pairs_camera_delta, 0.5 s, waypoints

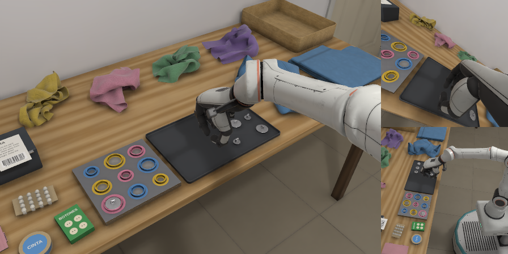R 57 30 1008, -2 76 65, -50 -57 65, 2, tips 24 50 155, 26 84 157, 8 61 105, -14 57 93, -30 56 85. Camera 1529, 2 -76 -65

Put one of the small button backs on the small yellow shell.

position x=+76 y=-24 z=+46 rotation rx=+0.0 ry=+0.7 rz=+0.2 thumb thumb_x=+0 thumb_y=-1 thumb_z=+1 index index_x=+0 index_y=-1 index_z=+0 middle middle_x=+0 middle_y=+0 middle_z=+0 ring ring_x=+0 ring_y=+0 ring_z=+0 little little_x=+0 little_y=-1 little_z=+0
